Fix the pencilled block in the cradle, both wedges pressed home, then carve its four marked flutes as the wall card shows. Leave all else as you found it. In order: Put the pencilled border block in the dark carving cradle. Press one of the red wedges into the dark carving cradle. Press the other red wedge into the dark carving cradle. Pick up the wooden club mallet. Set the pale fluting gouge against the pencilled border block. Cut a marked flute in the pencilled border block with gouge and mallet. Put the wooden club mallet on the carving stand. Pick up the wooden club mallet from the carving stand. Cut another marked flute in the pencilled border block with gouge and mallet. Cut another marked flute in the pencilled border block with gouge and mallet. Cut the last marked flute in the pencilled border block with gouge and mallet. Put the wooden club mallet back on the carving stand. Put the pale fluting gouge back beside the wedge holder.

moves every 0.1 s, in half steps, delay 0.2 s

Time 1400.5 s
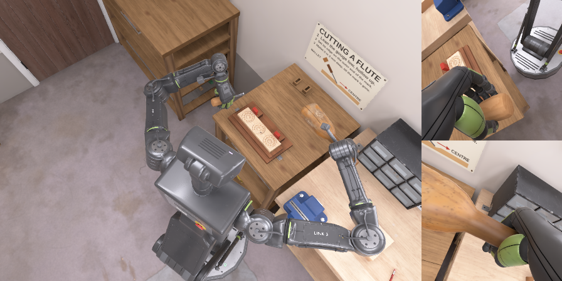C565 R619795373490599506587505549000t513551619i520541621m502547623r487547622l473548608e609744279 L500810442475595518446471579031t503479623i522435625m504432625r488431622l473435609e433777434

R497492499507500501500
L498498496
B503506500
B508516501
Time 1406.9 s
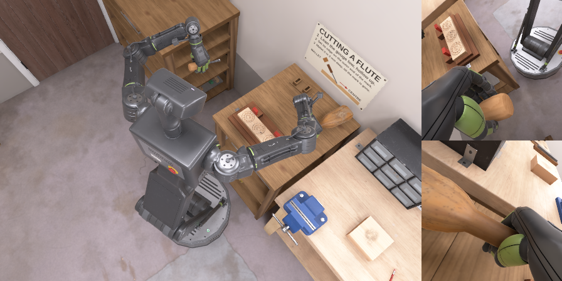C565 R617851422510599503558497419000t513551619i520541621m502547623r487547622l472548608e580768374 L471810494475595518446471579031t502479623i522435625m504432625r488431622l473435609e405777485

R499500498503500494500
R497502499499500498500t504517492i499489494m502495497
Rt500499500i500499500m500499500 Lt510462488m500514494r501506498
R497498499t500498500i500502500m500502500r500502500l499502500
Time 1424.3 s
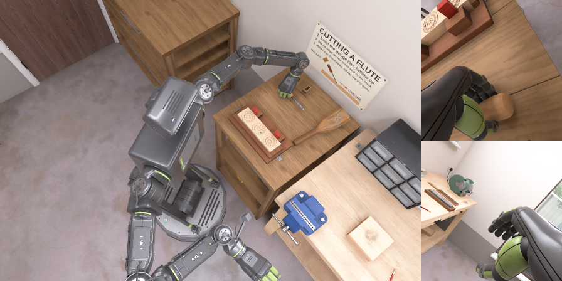C565 R542787260545582465565443449056t515511624i521582625m504582625r488583622l472585609e441747245 L591854487521596520566471569031t503480623i521435625m504432625r488431622l473435609e530780483

Lt502490499i500504499m500504499r500502500
Lt500501500i500499500m500499500r500499500l500499500
L497498499498500501500t500503500i499497500m500497500r500497500l500496500
L497498499498502501500t500504499i500495500m500495500r500494500l500494500
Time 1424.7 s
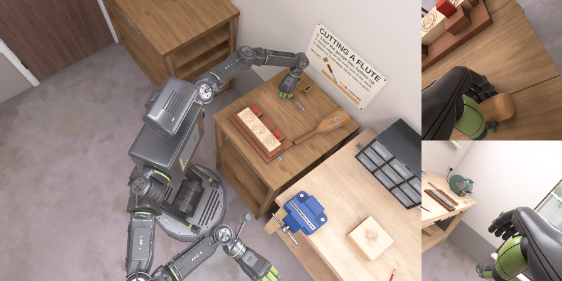C565 R542787260545582465565443449056t515511624i521582625m504582625r488583622l472585609e442747245 L591854487521596520566471569032t503481623i522435625m504432625r488432622l473435609e530780483

L499496498499502503500t507511500i500484500m500485500r500486499l500483500
L497496499499502503500t510508501i500486500m500489500l500484500
L497496499496502502500t509503501i499491500r500493499
L499496498496504502500t505498501i499495501m500497501
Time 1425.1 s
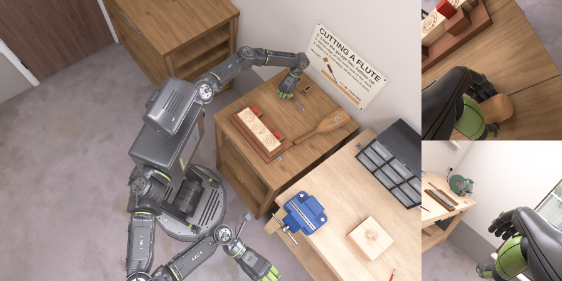C565 R542787260545582465565443449056t515511624i521582625m504582625r488583622l472585609e442747245 L591854487520596519567472569047t504487623i522427625m504424625r488424622l473426610e531780482

L499496498496504502500t503497501i499496501
L499496498496506505500m501500500
L500498500496506505500
L500498500496506505500
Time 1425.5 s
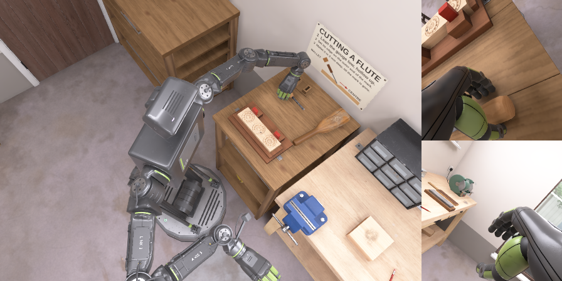C565 R542787260545582465565443449056t515511624i521582625m504582625r488583622l472585609e442747245 L591854487519597516569475568058t513490624i521418626m504417626r488417621l473416609e532781480

L500496500496506505500t501500500i501501500
L499496498494506506500r499500500
L497496499
hold
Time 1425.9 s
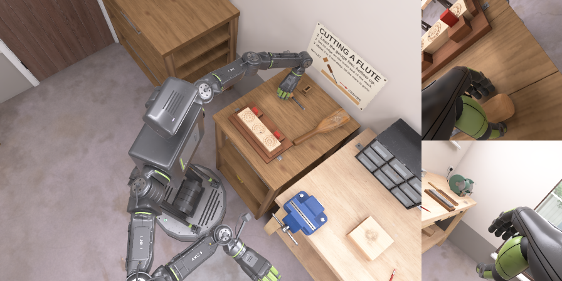C565 R542787260545582465565443449056t515511624i521582625m504582625r488583622l472585609e442747245 L591854487516598511573481566057t514489625i521416626m505418625r488417621l473416609e536783475

hold
L497488499
L497478499
L497460499
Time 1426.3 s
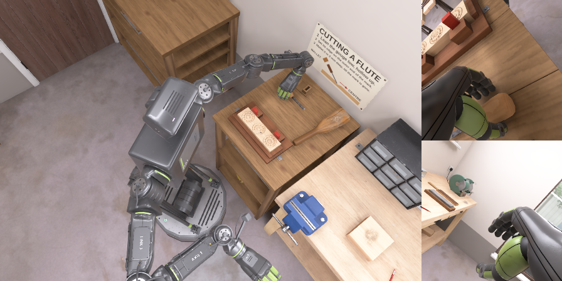C565 R542787260545582465565443449056t515511624i521582625m504582625r488583622l472585609e441747245 L591854487514599509574483565057t515489625i521417626m505418625r487417621l473416609e538783473

L498446496
L498436492497498499500
L497432486497494499500
L496436472495486498500
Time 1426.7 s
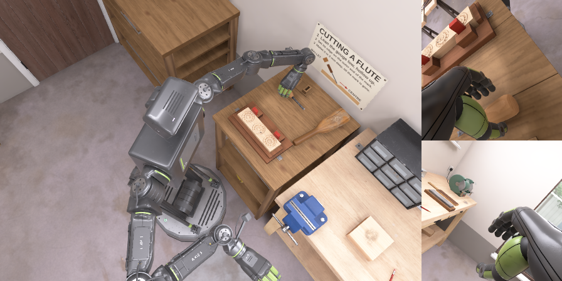C565 R542787260545582465565443449056t515511624i521582625m504582625r488583622l472585609e441747245 L591846487514598510574483565057t515489625i521417626m505418625r487417621l473416609e536780477

L498444458490478499500
L497452445486472499500e472480524
L497456436485468497500
L497458431482466496500
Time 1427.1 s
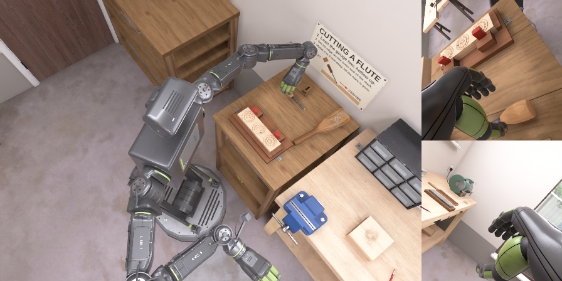C565 R542787260545582465565443449056t515511624i521582625m504582625r488583622l472585609e441747245 L591834481514599507568485572057t515489625i521417626m505418625r487417621l473416609e532775482

L496460429482464496500
L496460429482464496500
L496460429482464496500
L496458429482464496500
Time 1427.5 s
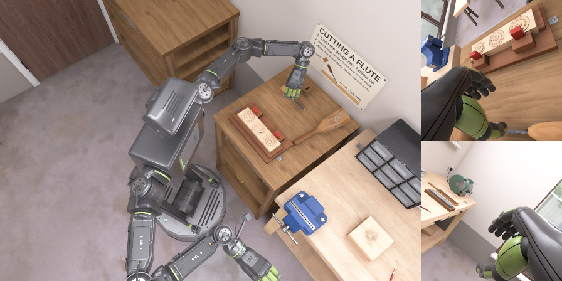C565 R542787260545582465565443449056t515511624i521582625m504582625r488583622l472585609e442747245 L591825467516599499547493588057t515489625i521417626m505418625r487417621l473416609e525771488

L496458429482464496500
L496460429482464496500
L498460428482464496500
L497458427482464496500
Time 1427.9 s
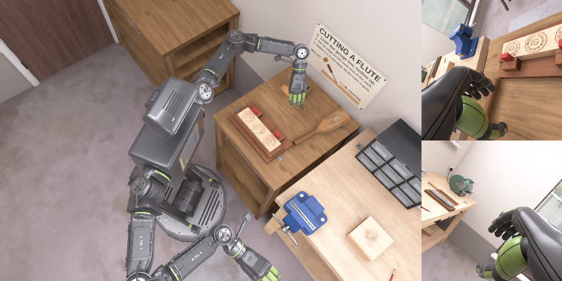C565 R542787260545582465565443449056t515511624i521582625m504582625r488583622l472585609e442747245 L590817452519598492522504597057t515489625i521417626m505418625r487417621l473416609e518766493

L496458425481462494500
L496462425481462494500
L496466429482464496500
L497470431482466496500
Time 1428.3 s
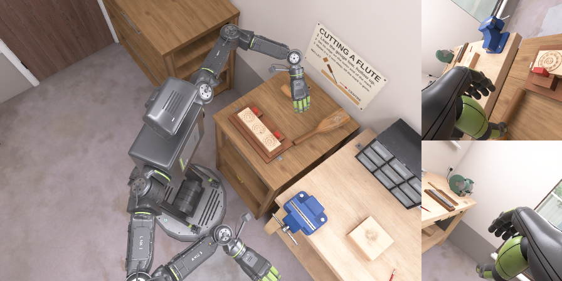C565 R542787260545582465565443449056t515511624i521582625m504582625r488583622l472585609e442747245 L590809436525596485495516599057t515489625i521417626m505418625r487417621l473416609e512761496

L497474431482466496500
L495476432485466497500
L493476433485466497500
L493478436483468498500
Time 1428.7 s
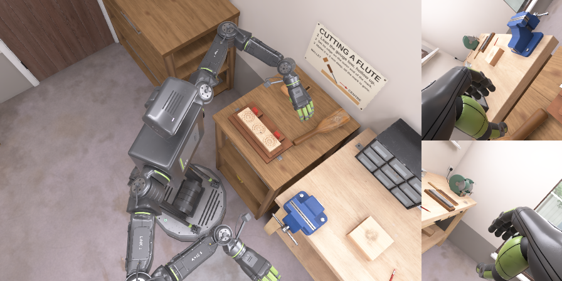C565 R542787260545582465565443449056t515511624i521582625m504582625r488583622l472585609e442747245 L590803420531593481470529591057t515489625i521417626m505418625r487417621l473416609e510758497

L495480439485470497500
L496480438485470497500
L496478434485468497500
L497474431482464496500e556552465
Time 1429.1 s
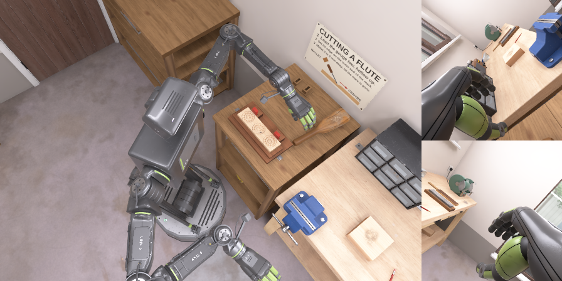C565 R542787259545582465565443449056t515511624i521582625m504582625r488583622l472585609e442747245 L589798406538590479451538578057t515489625i521417626m505418625r487417621l473416609e514761495

L499472430482462496500e568558450
L498474428482464496500
L495476428482464496500
L496476434484464495500
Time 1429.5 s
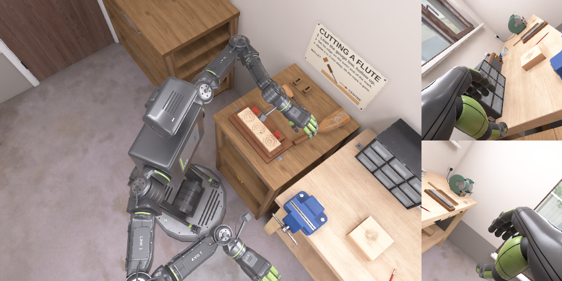C565 R542787260545582465565443449056t515511624i521582625m504582625r488583622l472585609e442747245 L589794392545587479435548559057t515489625i521417626m505418625r487417621l473416609e525772488

L497478440486468496500
L496482450488474499500
L495490466493482499500
L496494484496490497500
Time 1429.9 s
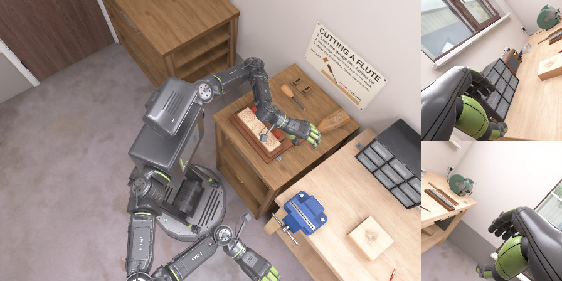C565 R542787259545582465565443449056t515511624i521582625m504582625r488583622l472585609e442747245 L589789377552583481424556534057t515489625i521417626m505418625r487417621l473416609e541786468

L498496496
hold
hold
hold
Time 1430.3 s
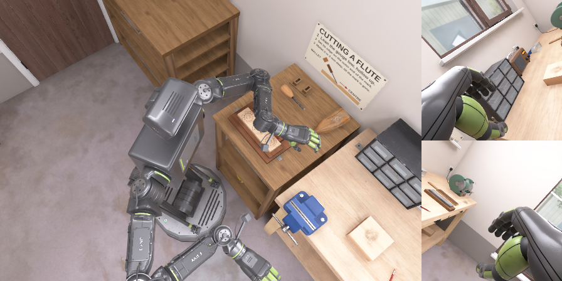C565 R542787259545582465565443449056t515511624i521582625m504582625r488583622l472585609e441747245 L589787372555582482422557525057t515489625i521417626m505418625r487417621l473416609e545790459

hold
hold
L497500504
hold
hold
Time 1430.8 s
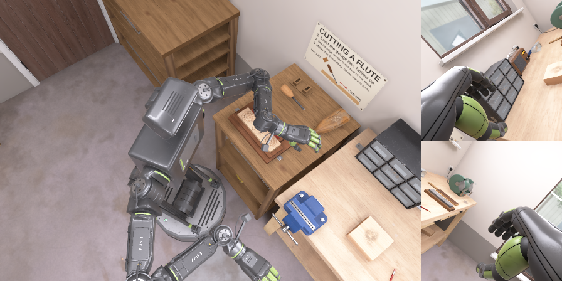C565 R542787259545582465565443449056t515511624i521582625m504582625r488583622l472585609e441747245 L589787372555582483422557525057t515489625i521417626m505418625r487417621l473416609e545790459

hold
hold
hold
hold
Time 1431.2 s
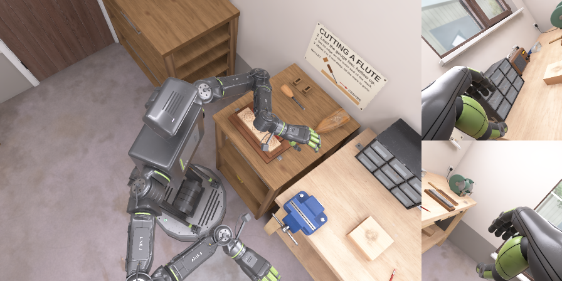C565 R542787259545582465565443449056t515511624i521582625m504582625r488583622l472585609e441747245 L589787373555582483422557526057t515489625i521417626m505418625r487417621l473416609e545790459

hold
hold
hold
hold
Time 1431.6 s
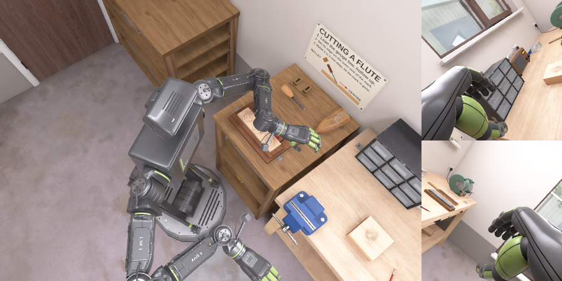C565 R542787259545582465565443449056t515511624i521582625m504582625r488583622l472585609e441747245 L589787372555582483422557526057t515489625i521417626m505418625r487417621l473416609e545790459

hold
hold
hold
hold
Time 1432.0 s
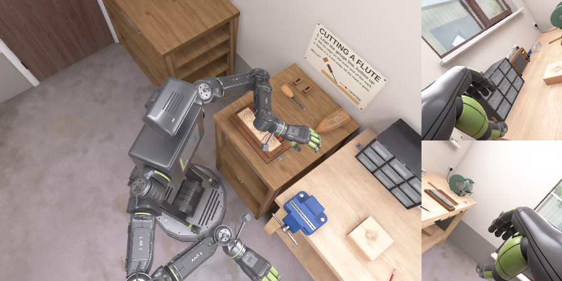C565 R542787259545582465565443449056t515511624i521582625m504582625r488583622l472585609e441747245 L589787372555582483422557526057t515489625i521417626m505418625r487417621l473416609e545790459

done
